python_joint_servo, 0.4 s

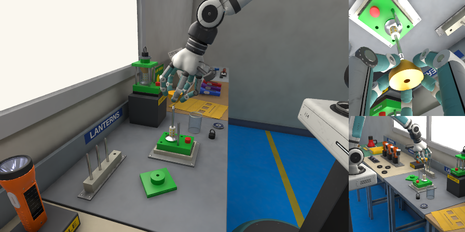R joints 4 10 119 -1 31 7, 582 -42 224, 34 -4 -94, 92 -18 34, 44, tips 0 -29 146, 27 -9 147, 17 24 146, -19 25 146, -30 -10 147. Torso joints 657. Camera 492 548 428, 13 -89 -43, -98 -17 5
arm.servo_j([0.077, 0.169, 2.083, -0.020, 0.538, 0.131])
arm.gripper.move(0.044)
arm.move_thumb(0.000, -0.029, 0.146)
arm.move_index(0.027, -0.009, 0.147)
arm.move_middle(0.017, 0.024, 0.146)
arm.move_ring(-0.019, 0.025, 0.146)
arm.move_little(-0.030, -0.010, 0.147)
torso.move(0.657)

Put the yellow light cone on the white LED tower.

arm.servo_j([0.078, 0.203, 2.084, -0.017, 0.504, 0.118])
arm.gripper.move(0.029)
arm.move_thumb(0.000, -0.026, 0.145)
arm.move_index(0.020, -0.007, 0.145)
arm.move_middle(0.013, 0.021, 0.144)
arm.move_ring(-0.014, 0.019, 0.144)
arm.move_little(-0.023, -0.007, 0.144)
